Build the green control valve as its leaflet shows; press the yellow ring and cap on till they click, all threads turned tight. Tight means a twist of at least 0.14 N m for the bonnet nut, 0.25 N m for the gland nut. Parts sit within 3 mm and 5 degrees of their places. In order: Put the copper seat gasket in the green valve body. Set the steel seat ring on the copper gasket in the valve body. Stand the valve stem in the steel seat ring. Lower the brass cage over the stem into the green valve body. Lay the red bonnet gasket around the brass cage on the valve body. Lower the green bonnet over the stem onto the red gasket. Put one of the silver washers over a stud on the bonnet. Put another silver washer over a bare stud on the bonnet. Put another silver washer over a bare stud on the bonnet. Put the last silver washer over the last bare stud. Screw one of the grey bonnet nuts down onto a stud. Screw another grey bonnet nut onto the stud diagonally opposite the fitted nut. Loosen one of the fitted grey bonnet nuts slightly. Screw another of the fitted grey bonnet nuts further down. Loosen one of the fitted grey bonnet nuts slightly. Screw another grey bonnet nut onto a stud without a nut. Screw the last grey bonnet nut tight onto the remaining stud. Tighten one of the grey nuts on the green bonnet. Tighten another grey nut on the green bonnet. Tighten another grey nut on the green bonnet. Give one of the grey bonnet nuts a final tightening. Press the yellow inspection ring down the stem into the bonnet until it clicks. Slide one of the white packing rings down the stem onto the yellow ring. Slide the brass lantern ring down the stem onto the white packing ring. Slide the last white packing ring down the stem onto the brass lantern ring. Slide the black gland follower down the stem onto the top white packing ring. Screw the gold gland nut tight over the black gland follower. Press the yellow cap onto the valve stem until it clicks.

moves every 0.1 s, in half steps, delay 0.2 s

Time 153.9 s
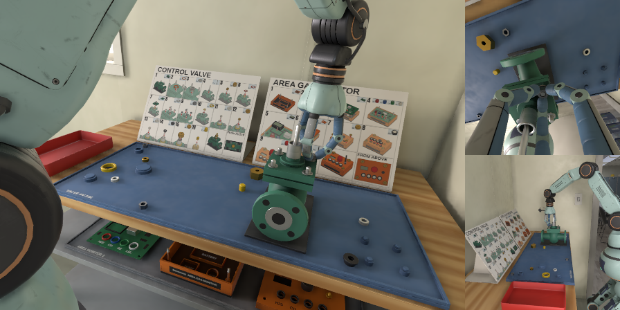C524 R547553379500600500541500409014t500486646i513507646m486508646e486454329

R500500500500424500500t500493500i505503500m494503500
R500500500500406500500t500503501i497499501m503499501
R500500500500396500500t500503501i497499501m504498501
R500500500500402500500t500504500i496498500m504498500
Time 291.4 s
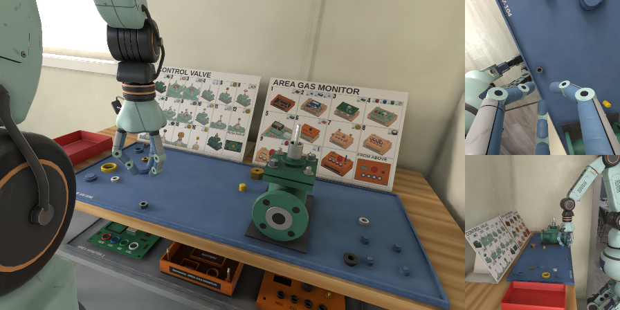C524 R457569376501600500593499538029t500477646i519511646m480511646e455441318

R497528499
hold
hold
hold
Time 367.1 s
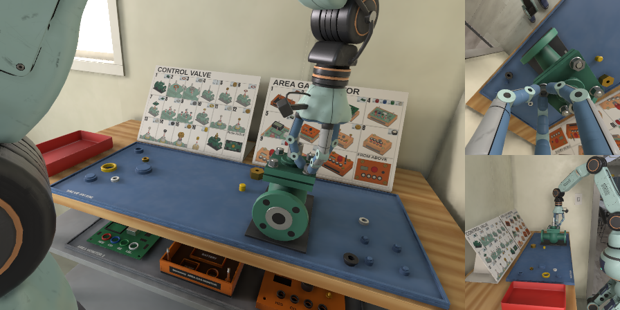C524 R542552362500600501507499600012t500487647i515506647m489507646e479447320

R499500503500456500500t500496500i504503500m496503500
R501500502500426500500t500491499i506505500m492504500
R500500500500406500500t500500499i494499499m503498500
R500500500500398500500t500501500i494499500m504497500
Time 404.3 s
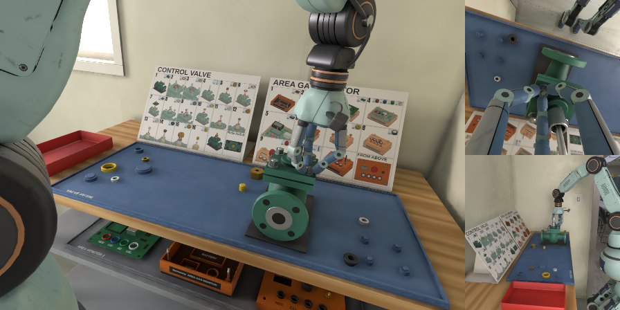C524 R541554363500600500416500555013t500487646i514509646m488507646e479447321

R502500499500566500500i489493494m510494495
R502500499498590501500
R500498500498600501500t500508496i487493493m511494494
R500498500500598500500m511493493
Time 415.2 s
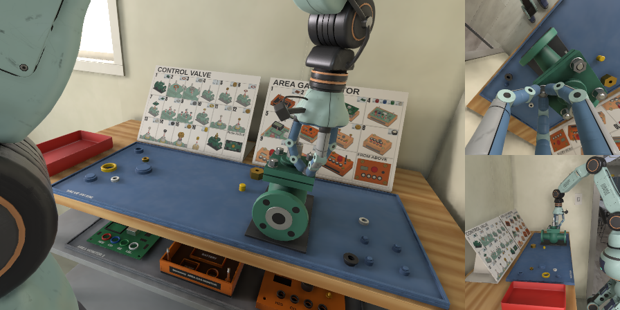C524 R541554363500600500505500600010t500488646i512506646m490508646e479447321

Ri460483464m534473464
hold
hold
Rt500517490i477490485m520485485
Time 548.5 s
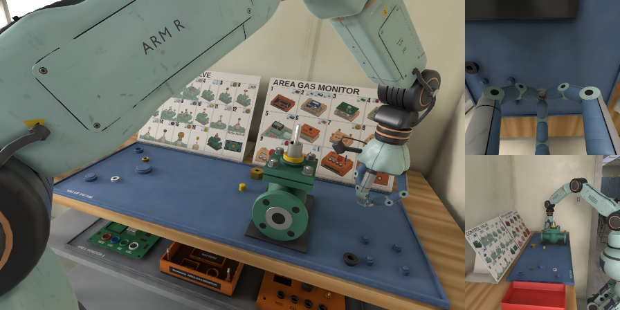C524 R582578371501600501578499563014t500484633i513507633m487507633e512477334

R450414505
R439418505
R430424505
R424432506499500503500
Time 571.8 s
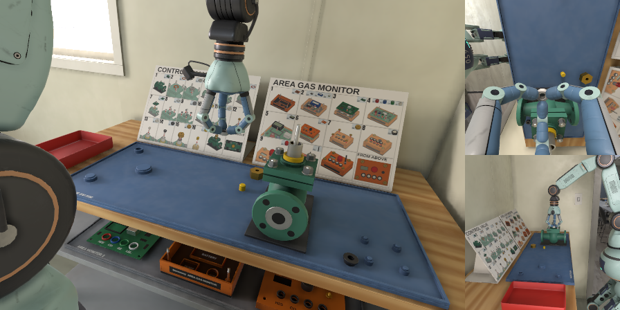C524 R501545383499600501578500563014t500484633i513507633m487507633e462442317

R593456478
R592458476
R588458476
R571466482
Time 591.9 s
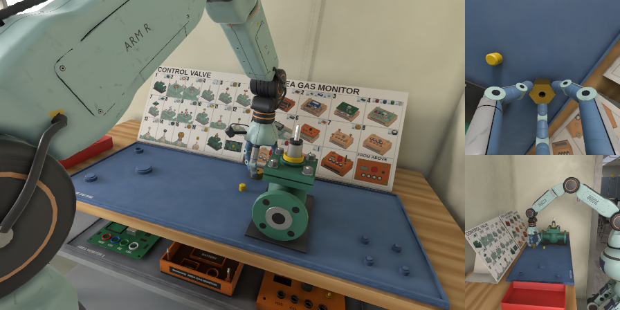C524 R524586419500600500539500592033t500475646i521512646m479512647e487477357

hold
R500490500
R500476500
R500458500502494499500
R501444497500484500500
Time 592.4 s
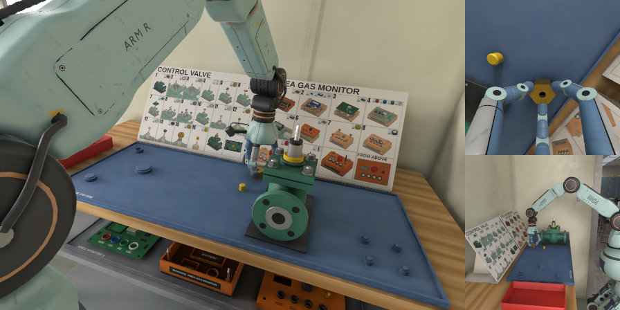C524 R524585419500600500539500592033t500476646i521512646m479512647e486476357

R501432493500470500500t500513495i484491493m517490492
R501422488500456500500t500515494i482490491m519489490
R503424483500450500500t500516493i480488490m520488489
R506430480500448500500
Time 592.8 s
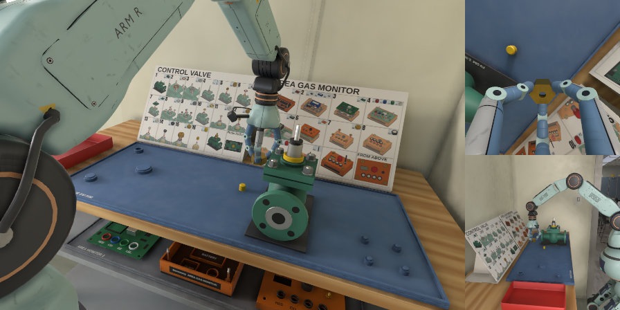C524 R525572418500600501522499597032t500476646i521512646m479512647e484471353

R508438474498448501500
R508442470498448501500
R508448468500450500500
R507450466500450500500
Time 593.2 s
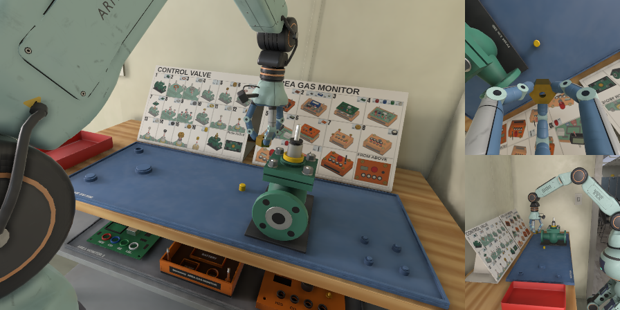C524 R526557413500600500483500598032t500476646i521512646m479512646e482463346

R509454465500448500500
R511460465500448500500
R510462463498448501500
R511462460498448501500
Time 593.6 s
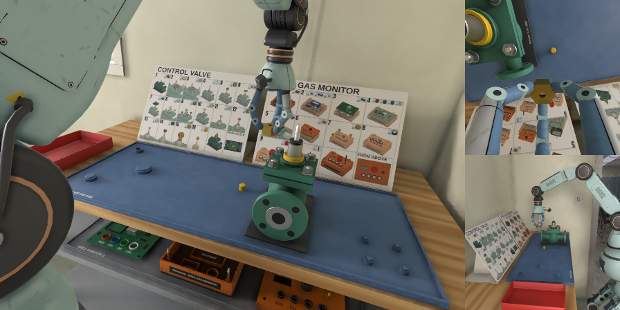C524 R528547406500600501446499584032t500476646i521512646m479512646e480457339

R511466460500448500500
R509468461500450500500
R509468461500450500500
R511470460500450500500
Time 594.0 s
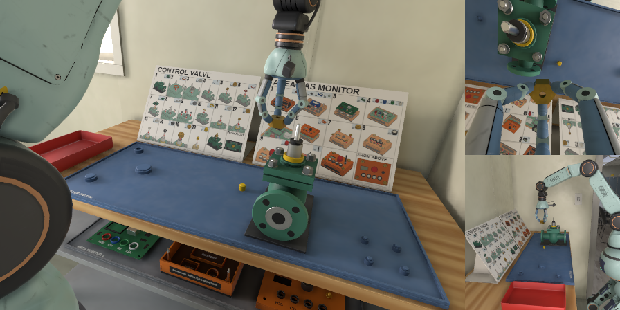C524 R530539397500600501418500557032t500476646i521512646m479512646e478452333

R511470460500448500500
R510468458500448500500
R510470458500448500500
R510472458499448498500
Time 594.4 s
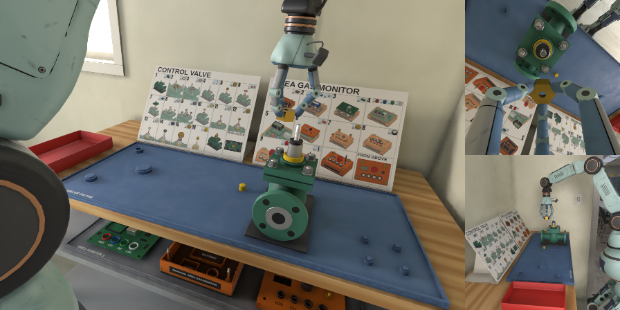C524 R532532388500600501402500521032t500476646i521512646m479512646e476449327

R510478458499448498500
R511484460498450501500
R509500465498454501500
R507518473500462500500
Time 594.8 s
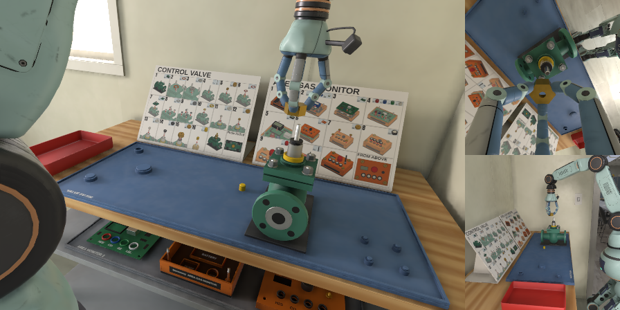C524 R534527380500600501401501487032t500476646i521512646m479512646e473445321

R504516485500476500500
hold
R500500500
hold
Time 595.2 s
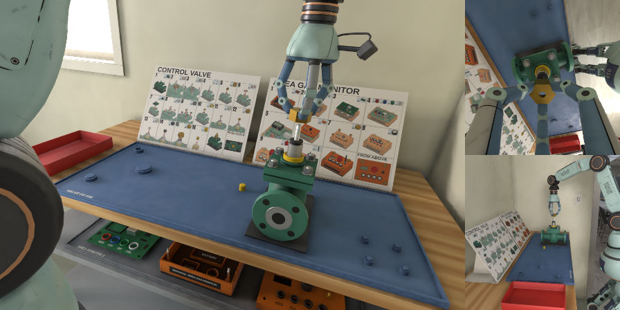C524 R536529374500600500409500459032t500476646i521512646m479512646e473445319

hold
R500516500
R500530500
R500528500
R500520500m520487489
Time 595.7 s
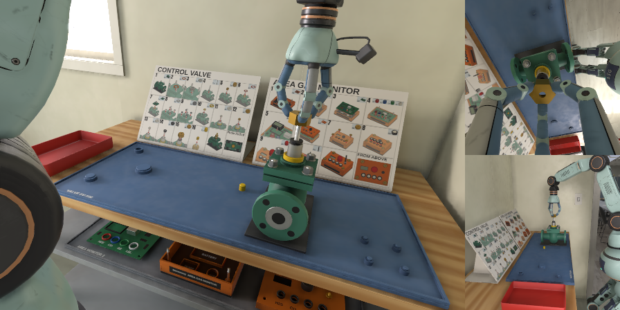C524 R536532374500600500409500459032t500476646i521512646m479512646e473445319

R500516500
R500514500
R500508500
hold
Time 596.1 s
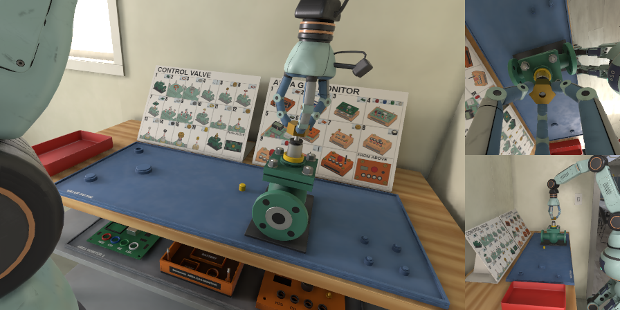C524 R536536374500600500409500460032t500476646i521512646m479512646e474446320

hold
R500512500
R500526500
R500526500
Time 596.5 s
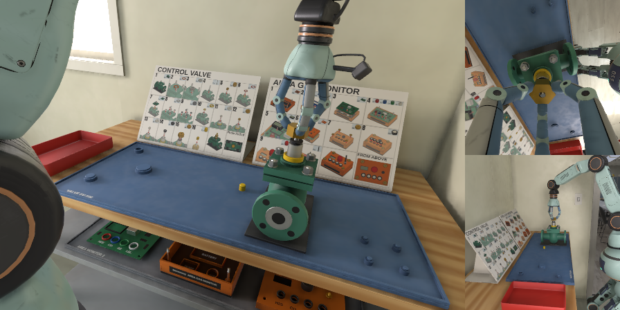C524 R536537374500600500409500460032t500476646i521512646m479512646e474446320

R500516500
R500508500
hold
hold
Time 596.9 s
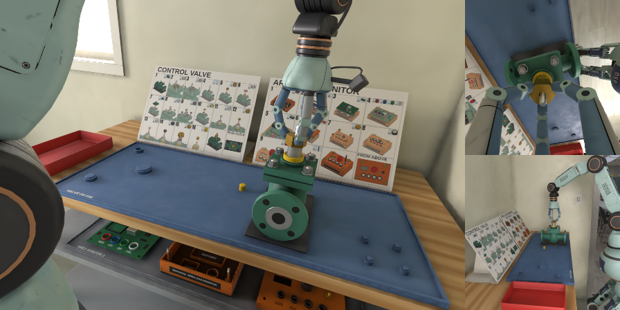C524 R536542374500600500409500460032t500476646i521512646m479512646e475446322

R500500500500546500500
R500500500500592500500
R500500500500606500500
R500500500500608500500
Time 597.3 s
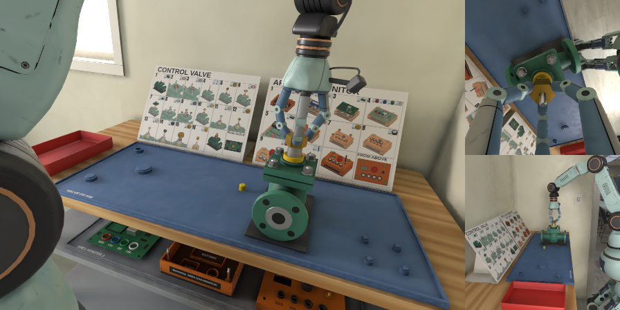C524 R536542374500600500402500482032t500476646i521512646m479512646e475446322

R500502500498608501500
R500502500498608501500
R500500500500606500500
R500500500500610500500
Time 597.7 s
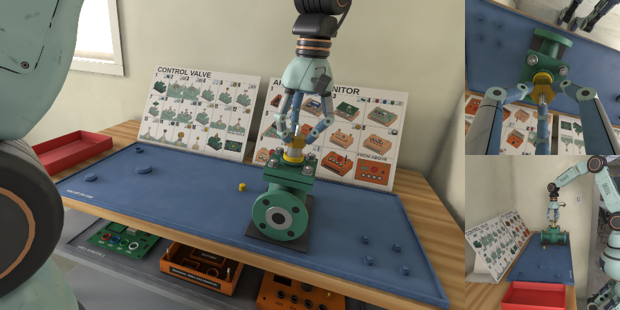C524 R536542374500600500420500560032t500476646i521512646m479512646e475446322

R500500500500610500500
R500500500500606500500
R500500500500608500500
R500502500500608500500
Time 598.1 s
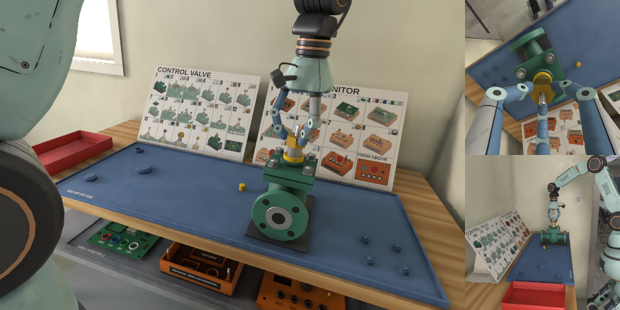C524 R536542374501600500490500599032t500476646i521512646m479512646e475446321

R500502500500608500500
R500500500500608500500
R500500500500608500500
R500500500500608500500
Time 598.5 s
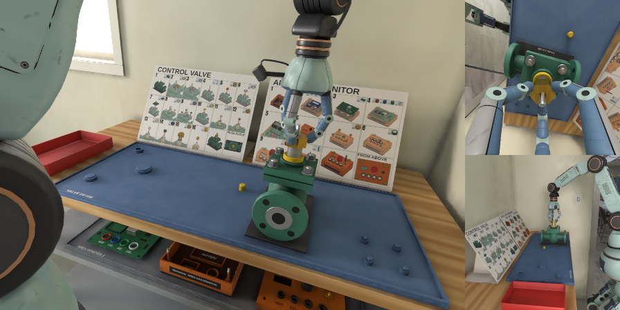C524 R536542374501600500566499576032t500476646i521512646m479512646e475446321

R500500500500608500500
R500502500500608500500t500515494i480489489m519486489
R500500500500608500500
R500500500500608500500
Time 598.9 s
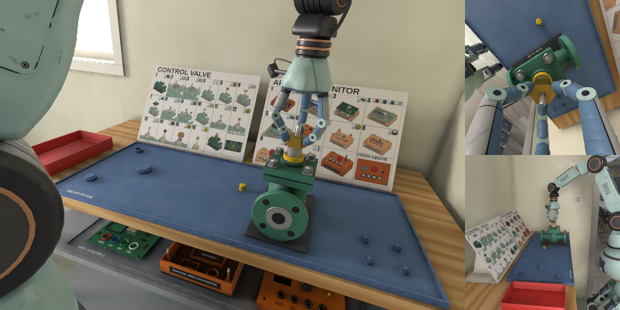C524 R536542374500600500600500503032t500476646i521512646m479512646e475446322

R500502500500608500500
R498500501500608500500
R498500501498610501500
R498500501498606501500
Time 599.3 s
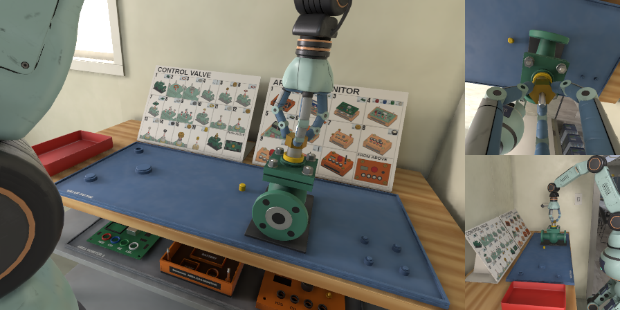C524 R536542374500600500570500428032t500476646i521512646m479511646e475446321

R498500501500608500500
R500500500499608498500
R501500502500608500500
R499502503500598500500t500512495i485491492m515490492
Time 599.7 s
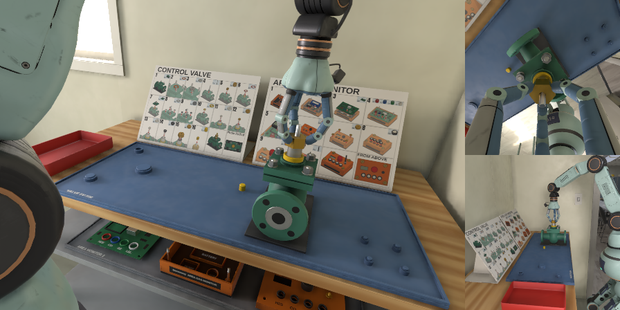C524 R536542374500600500495500400032t500476646i521512646m479511646e475446322

R501502502498562501500t500504499i495497498m505496498
R501500502498522501500t500499500i501500500m499500500
R500502500500504500500t500497500i502501500m497501500
R500502500t500495500i503502500m496502500
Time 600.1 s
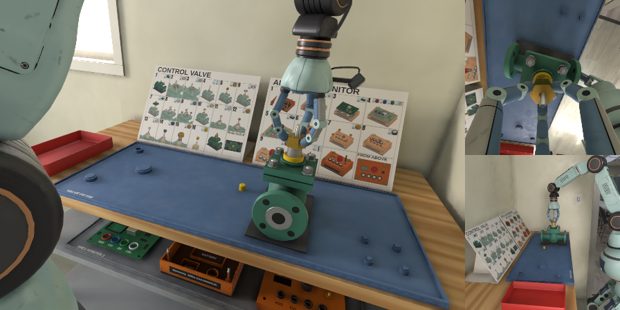C524 R536542374500600500442500418033t500475646i521512646m479512646e475446322

Rt500492500i506504500m493504500
Rt500494500m495503500
Rt500497500
R500500500500492500500
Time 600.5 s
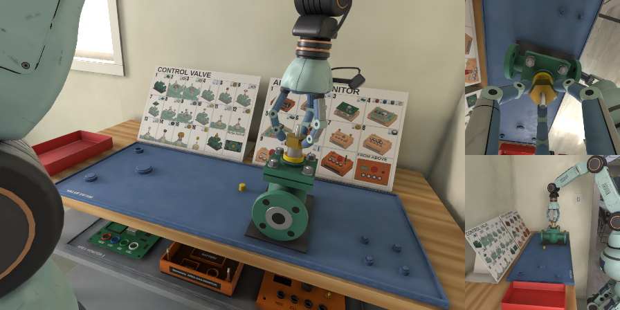C524 R536543374500600500441500419046t500468647i526515646m473515647e476446322

R500500500500456500500
R500500500500416500500
R500500500500398500500
R500500500502394499500
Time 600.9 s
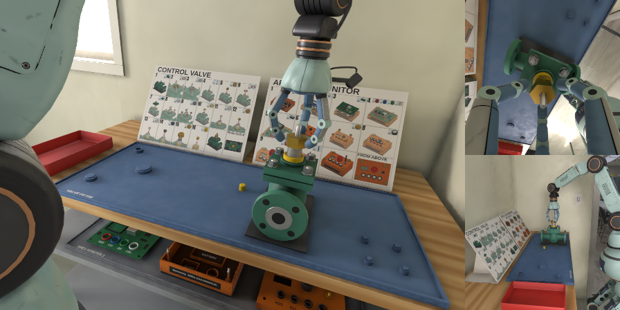C524 R536543374500600500461500408050t500467647i529517646m471516647e476446322

R500500500502396499500
R499500498500394500500
R500500500500394500500
R500500500500394500500
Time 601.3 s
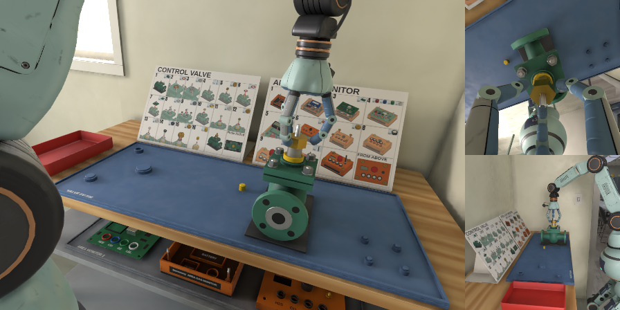C524 R536543374500600500539500408050t500467647i529517646m471516647e475446322

R500500500500394500500
R500500500501394502500
R500500500501394502500
R500500500500396500500
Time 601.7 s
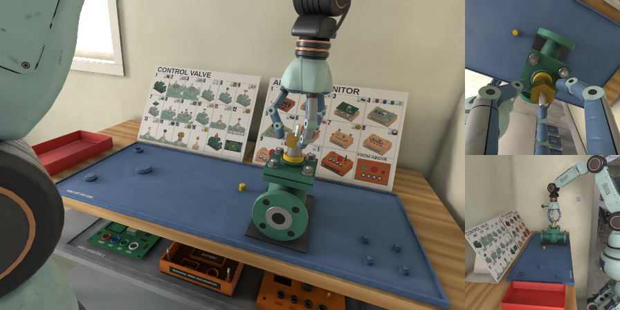C524 R536543374500600500594500465050t500467647i529517646m471516647e475446322

R500500500502396499500
R500500500500394500500
R502500499500396500500
R500502500501394502500
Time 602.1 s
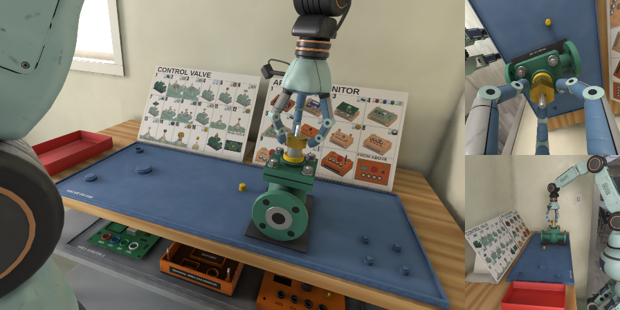C524 R536543374500600500590500543050t500467647i529517646m471516647e475446322

R500500500500396500500
R500500500500394500500
R500500500500394500500
R500500500500394500500
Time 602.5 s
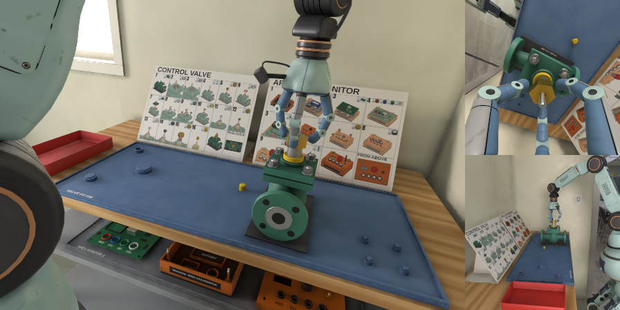C524 R536543374500600500532500595050t500467647i529517646m471516647e475446322

R500500500500394500500
R500500500501396502500
R500500500503394501500
R500500500502396499500
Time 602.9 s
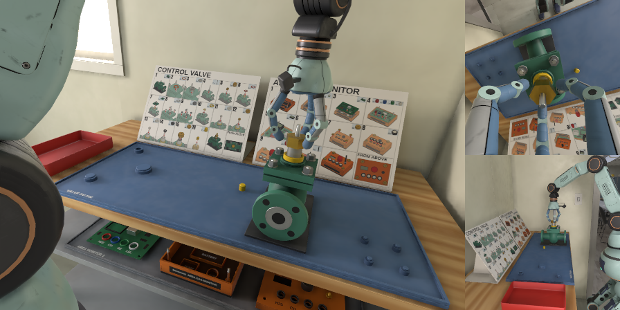C524 R536543374500600500453500588050t500467647i529517646m471516647e475446322

R500500500500396500500
R500500500500402500500
R500500500500438500500
hold
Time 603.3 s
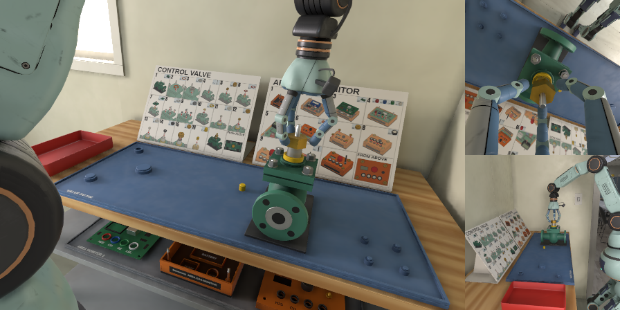C524 R536543374500600500404500528050t500467647i529517646m471516647e476447322

hold
hold
Rt500505500i496498500m504498500
hold
Rt500505500i496498500m504498500
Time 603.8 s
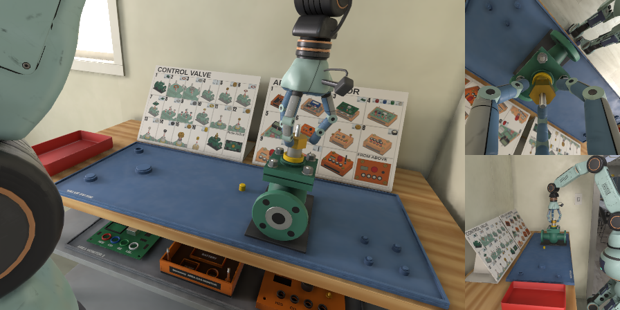C524 R536543374500600500401500511050t500467647i529517646m471516647e476447322

Rt500505500i496498500m504498500
Rt500505500i496498500m504498500
Rt500505500i496497500m504498500
Rt500499500i496497500m504498500
